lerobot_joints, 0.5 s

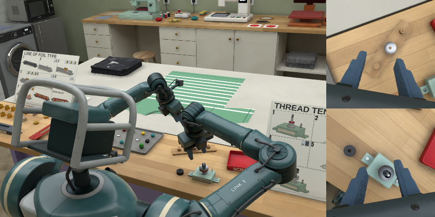R joints 112 37 -94 106 -89 81 18, 489 -102 104, 37 11 -92, 75 -63 23, 42. L joints 96 12 -68 62 -103 87 15, 627 22 138, 38 -25 -89, -55 -84 0, 45. Torso joints 296. Base. Camera -444 -488 764, 79 43 -43, 46 -89 -6
{"right_j1.pos": 112.0, "right_j2.pos": 36.8, "right_j3.pos": -93.6, "right_j4.pos": 106.4, "right_j5.pos": -88.6, "right_j6.pos": 80.9, "right_j7.pos": 18.4, "right_grip.pos": 38, "left_j1.pos": 95.9, "left_j2.pos": 11.6, "left_j3.pos": -68.4, "left_j4.pos": 61.6, "left_j5.pos": -103.2, "left_j6.pos": 86.9, "left_j7.pos": 15.4, "left_grip.pos": 41, "t1.pos": 296.3, "forward.pos": 0.0, "left.pos": 0.0, "turn_left.pos": 0.0}

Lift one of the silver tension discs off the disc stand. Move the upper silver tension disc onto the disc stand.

{"right_j1.pos": 110.0, "right_j2.pos": 41.6, "right_j3.pos": -96.4, "right_j4.pos": 110.1, "right_j5.pos": -91.5, "right_j6.pos": 77.7, "right_j7.pos": 55.1, "right_grip.pos": 38, "left_j1.pos": 90.1, "left_j2.pos": 5.9, "left_j3.pos": -71.5, "left_j4.pos": 56.2, "left_j5.pos": -105.8, "left_j6.pos": 79.3, "left_j7.pos": 11.9, "left_grip.pos": 41, "t1.pos": 296.6, "forward.pos": 0.0, "left.pos": 0.0, "turn_left.pos": 0.0}
